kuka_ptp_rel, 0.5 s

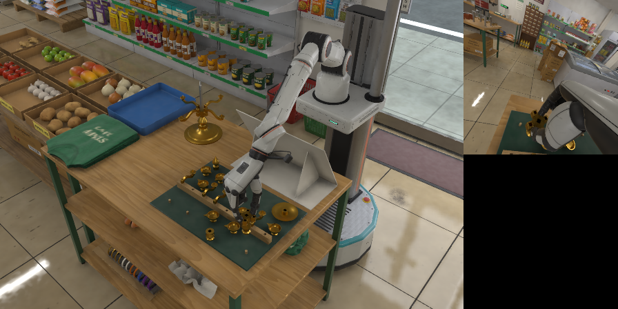R joints -16 52 63 -28 29 42, 885 231 964, 9 21 -97, 97 -23 4, 14, tips 21 42 176, 21 91 178, 9 64 89, -14 61 80, -31 59 72. Torso joints 579. Base. Camera 1680 959 2041, -56 -56 -61, -70 71 -1

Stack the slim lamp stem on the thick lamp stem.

PTP_REL {A1 7.99, A2 -15.97, A3 20.15, A4 16.09, A5 -7.18, A6 -18.81}
GRIP(0.0)
